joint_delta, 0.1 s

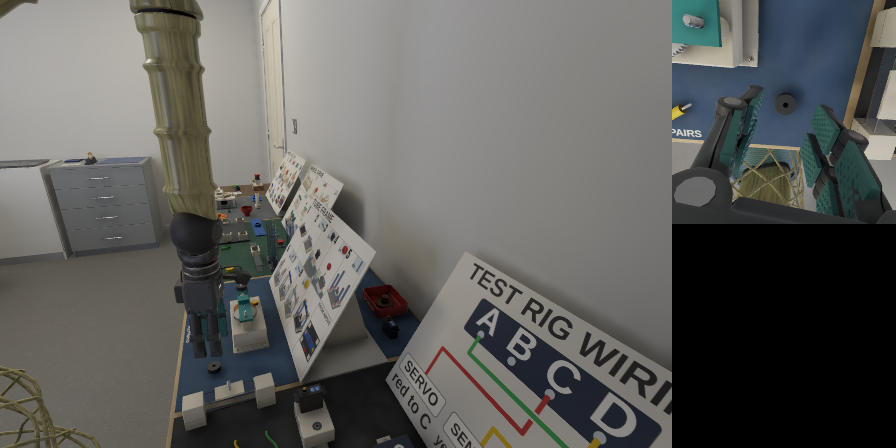R joints 134 4 -4 135 -47 0 72, 497 -267 79, -1 0 -100, -51 -86 0, 46. Torso joints 710. Camera 356 -850 520, 58 74 -34, 79 -61 1

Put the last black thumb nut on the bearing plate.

R478478486497462528435500 T501
